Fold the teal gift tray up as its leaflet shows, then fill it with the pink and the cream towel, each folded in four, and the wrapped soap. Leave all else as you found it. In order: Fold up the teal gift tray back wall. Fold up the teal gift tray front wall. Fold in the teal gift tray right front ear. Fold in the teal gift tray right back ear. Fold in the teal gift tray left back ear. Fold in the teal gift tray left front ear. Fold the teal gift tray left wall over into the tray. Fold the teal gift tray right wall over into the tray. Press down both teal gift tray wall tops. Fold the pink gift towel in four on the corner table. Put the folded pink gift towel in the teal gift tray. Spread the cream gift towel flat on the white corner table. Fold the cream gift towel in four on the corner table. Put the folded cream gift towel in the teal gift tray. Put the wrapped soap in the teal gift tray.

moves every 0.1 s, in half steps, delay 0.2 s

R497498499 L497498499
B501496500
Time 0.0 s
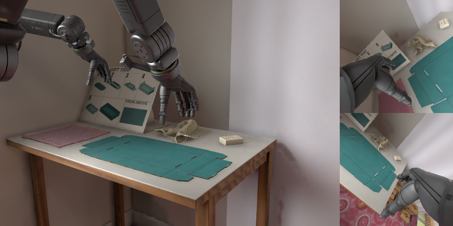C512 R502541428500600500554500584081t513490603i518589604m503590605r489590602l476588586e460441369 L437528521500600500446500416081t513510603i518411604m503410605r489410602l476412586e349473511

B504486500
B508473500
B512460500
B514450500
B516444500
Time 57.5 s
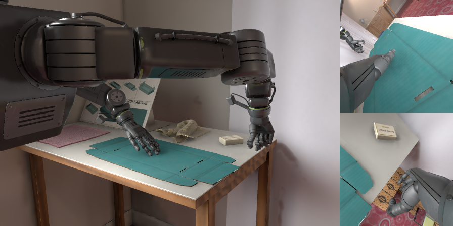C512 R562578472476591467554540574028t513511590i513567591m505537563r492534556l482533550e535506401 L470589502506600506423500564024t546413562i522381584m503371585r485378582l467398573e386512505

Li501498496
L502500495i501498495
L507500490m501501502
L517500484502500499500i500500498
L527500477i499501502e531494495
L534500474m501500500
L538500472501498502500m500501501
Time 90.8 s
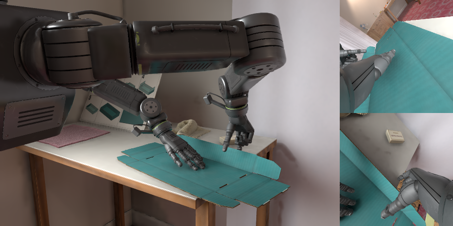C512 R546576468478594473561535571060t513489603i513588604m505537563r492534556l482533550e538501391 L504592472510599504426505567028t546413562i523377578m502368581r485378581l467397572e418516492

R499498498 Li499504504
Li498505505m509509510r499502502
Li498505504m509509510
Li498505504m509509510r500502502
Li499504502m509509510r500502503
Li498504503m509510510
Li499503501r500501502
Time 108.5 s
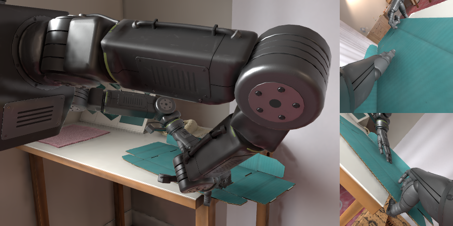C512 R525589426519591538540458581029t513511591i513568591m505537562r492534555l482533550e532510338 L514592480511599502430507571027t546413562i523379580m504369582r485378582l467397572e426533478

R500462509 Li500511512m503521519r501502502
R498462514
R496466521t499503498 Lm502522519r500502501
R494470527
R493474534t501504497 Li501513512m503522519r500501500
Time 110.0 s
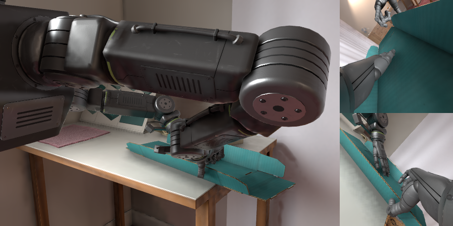C512 R523577438519591538540458581029t514511591i513568591m505537562r492534555l482533550e535511343 L514591480512599501429508570025t546413562i521379581m502370585r485379582l467397572e425534479

Lm505525519
Rt498502497
Li503512511
Rt498501498 Li503512510m506524518
hold
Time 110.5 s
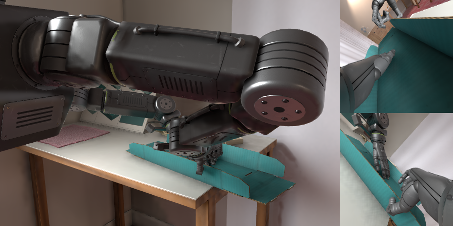C512 R522576440519591538540458581027t514513590i513568591m505537562r492534555l482533550e535511345 L514591480512599501429508570024t546413562i522381583m503371586r485379582l467397572e425533479

R502498505t498500498
R503498507 Li503511510
R503498512
R504498518t498500498 Li503510509
R504498524
R505500531 Lm506524518
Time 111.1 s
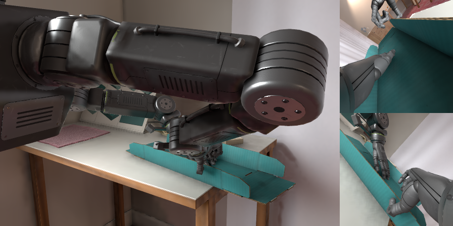C512 R522576441519591538540458581028t513512590i513568591m505537562r492534555l482533550e536511346 L514591480512599501429508570024t546413562i522381583m503371585r485379582l467397572e425533479

R507502532 Li503510509
R510504533 Li503509508
R512506532
R514510531t500500499 Lm507524519
R517512529
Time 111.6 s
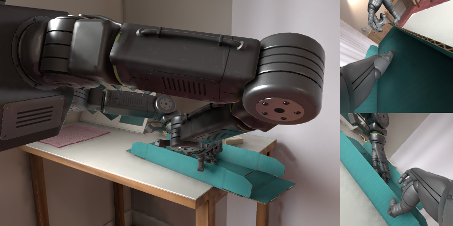C512 R523575446519591538540458581028t512511590i513568591m505537562r492534555l482533550e537512350 L514591480512599501429507570025t546413562i522380582m503371585r485379582l467397572e425533479

R516516526t501500499 Li504509508m507525519
R517518523 Li503509508
R513518518
R511516515t501500499 Li503509509
hold
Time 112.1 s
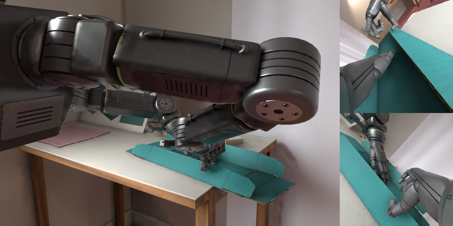C512 R526577450519591538540458581029t512511590i513568591m505537562r492534555l482533550e538513354 L514591480512599501429507570025t546413562i523380582m504371585r485379582l467397572e426533478

hold
Li503508508m507526519
Rt501501499
hold
Li503507507m507526519
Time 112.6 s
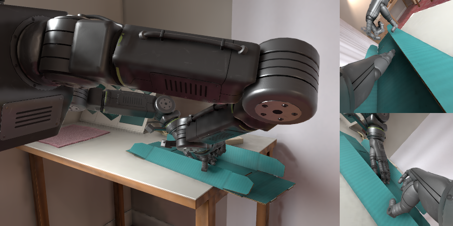C512 R526578450519591537540458582029t512511590i513568591m505537562r492534555l482533550e538514355 L514591480512599502428507569025t546413562i522380582m503371585r485379582l467397572e426533478

hold
R506508508t502501499
R502506505
R498500501 Li503507506m507526520
R491494495
R484490488 Li503507506
R478490479 Li503507507
R473492473t500499500 Li502508508
R474496466
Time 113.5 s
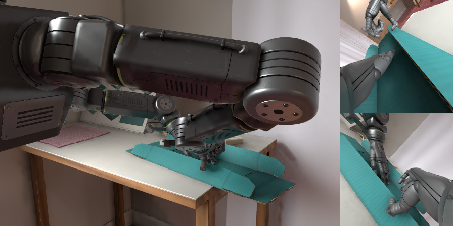C512 R525577450519591537540458581028t514512590i513568591m505537562r492534555l482533550e538513353 L514592481512599501429507570026t546413562i523380581m504370584r485379582l467397572e425533479

R476502460t499498500 Li502508508
R483510457
R492514453t498499499 Lm505528521
R503514453t499499500
R520512452t499500500 L491522500i501508508m505529521
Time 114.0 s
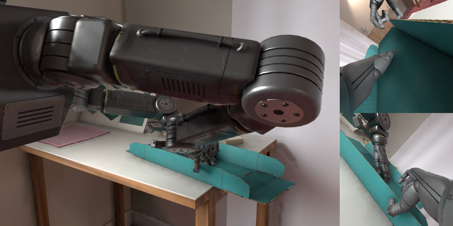C512 R521576443519591538540458581029t514511590i513568591m505537562r492534555l482533550e536513348 L514592481512599501429507570026t546413562i523379581m504370584r485379582l467397572e425533479

R533510450 L491518500
R544508450 L491514500
R547506448498498501500 L491512500i501507507
R548506450496496502500 L492510501i501506506
R548506450493492503500
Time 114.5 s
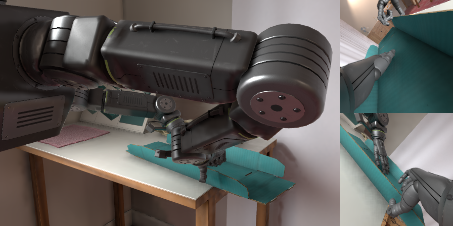C512 R524578434519591538540458581029t512511590i513568591m505537562r492534555l482533550e533510338 L514591480512599501429507570024t546413562i523380582m504371585r485379582l467397572e425533479

R547506453491490504500t501500500 L490512502i501504505
R544506456491490504500 Li501504504
R538506463491492504500 Li501505505
R533506470493494503500 Li501503503
R523504479495494502500 Li501502502m505525518
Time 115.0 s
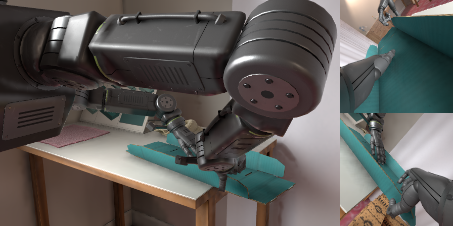C512 R534580424515592535537462585029t513511591i513568591m505537562r492534555l482533550e527504328 L514590480510599503429505570023t546413562i523382584m504373587r485379582l467397572e425533479

R514502487 Li501501501m504524517
Li501501500m505523517
Li501501500m505522517
Li501501500m505522517
Li501501499m505522517
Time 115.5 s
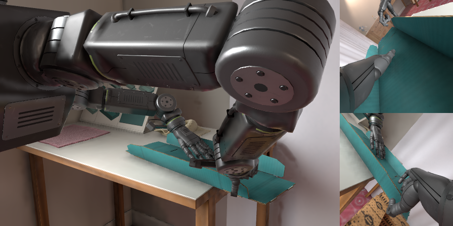C512 R539581419512594532534465587029t513511591i513568591m505537562r492534555l482533550e525502325 L514590480510599503429505570023t546413562i523382585m504373588r485379582l467397572e425532479

Li501501499
Li501501498
Li501500498m505522517
Li501500498m505522517
Li500501499m505522517
Li500501500m505521516
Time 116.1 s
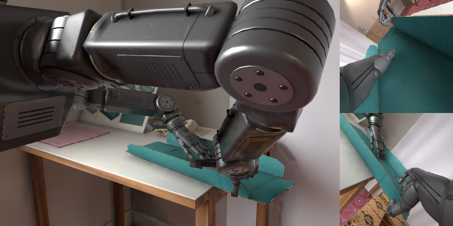C512 R539581419512594532534465587029t513511591i513568591m505537562r492534555l482533550e525502325 L514590480510599503429505570024t546413562i523381582m504372587r485379582l467397572e425532479

Li499500501
Li499498500
Lm505522517
Li500500501
Lm505522517
R499496503500498500500 Li500499500
R502494505500496500500
R508492512500492500500
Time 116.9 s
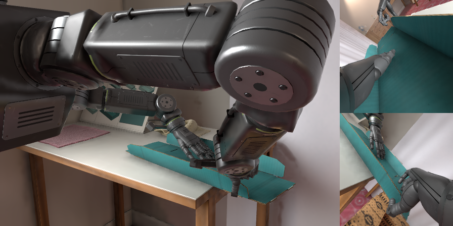C512 R539581419512594532534465587029t513511591i513568591m505537562r492534555l482533550e525502325 L514591480509599503429504570025t546413562i522380582m503371586r485379582l467397572e425532479

R510490517500486500500
R515490524499480498500
R517488529500474500500
R517490534500470500500
R514490537500468500500t499500500 Li500500499
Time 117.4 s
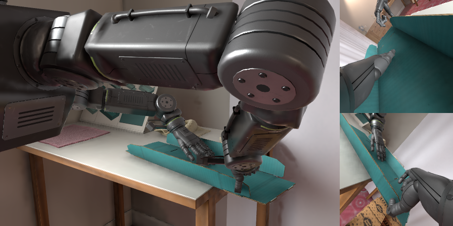C512 R541579422510594533527466590029t513511591i513568591m505537562r492534555l482533550e525502326 L514591480509599503429504570025t546413562i522379581m503371586r485379582l467397572e425532479

R510490537500466500500
R504490538500466500500 Li500501500
R499490538500466500500
R493492538500466500500 Li500500501
R489494535499466498500
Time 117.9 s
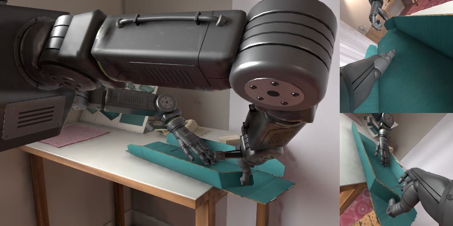C512 R543578428503594534508466594029t513510591i513568591m505537562r492534555l482533550e529504331 L514591480509599503429504570025t546413562i522379581m503371586r485379582l467397572e425532479

R485494535500466500500 Lm506522517
R482494534500466500500
R479496531500466500500t500501500 Li500499499
R474496531500464500500e512526532
R471496528500466500500e509530531 Li500501500
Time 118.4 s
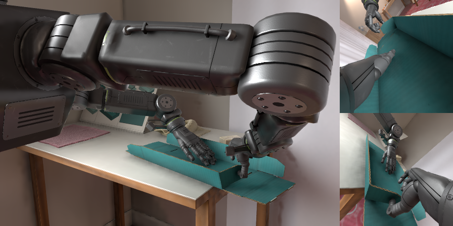C512 R541576436494594534484466593029t513511591i513568591m505537562r492534555l482533550e532507337 L514591480509599503429504570025t546413562i522379581m504371586r485379582l467397572e425532479

R467498525500466500500 Li500501501
R464500523500466500500
R462500519500466500500
R460502518500466500500
R461502515500470500500
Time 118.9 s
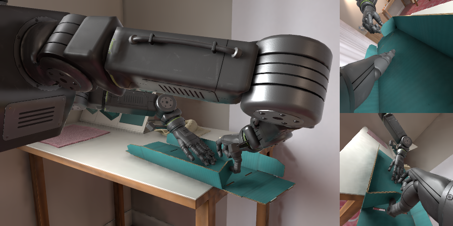C512 R535576441486594531462466586028t513511591i513568591m505537562r492534555l482533550e534512343 L514591481509599503429504570025t546413562i522379581m504371585r485379582l467397572e425533479

R463502510500476500500
R468502506500482500500
R475502502500488500500t501500500
R484500503500492500500
R492500501t501499500
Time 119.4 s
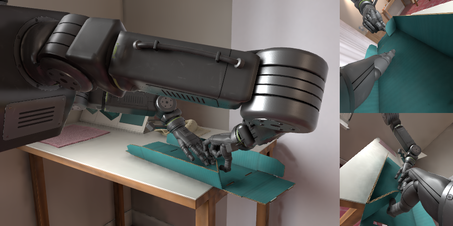C512 R528577443481594528448466578028t513511591i513568591m505537562r492534555l482533550e536515347 L514591481509599503429504570025t546413562i522379581m504371585r485379582l467397572e425533479

hold
Lm505522518
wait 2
R502498499
R504498498
R510496498500502500500t500500499
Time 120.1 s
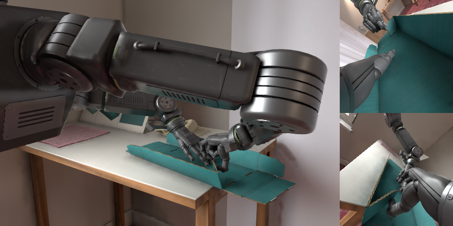C512 R526577443480594528445466576029t513510591i513568591m505537562r492534555l482533550e536516348 L514591481509599503429504570025t546413562i522379581m504371585r485379582l467397572e425533479

R516494497
R525492493500504500500
R532492488500506500500t499500500
R535494480499506498500 Lm506523518
R538498472497508497500
